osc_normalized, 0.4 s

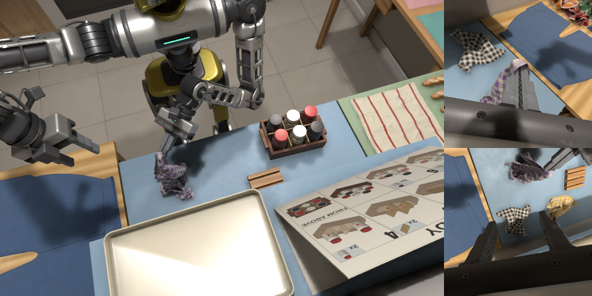R 388 -280 1258, 5 28 -96, -6 96 27, 60. L 356 -128 1078, 57 -66 -49, -76 -65 -1, 2. Base. Camera 713 -22 1849, -38 7 -92, 28 96 -4

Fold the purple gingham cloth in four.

[-0.004, -0.009, -0.140, 0.173, -0.151, 0.285, -0.09, -0.025, 0.006, 0.052, 0.169, 0.124, -0.048, 1.00, 0.000, 0.000, 0.000]
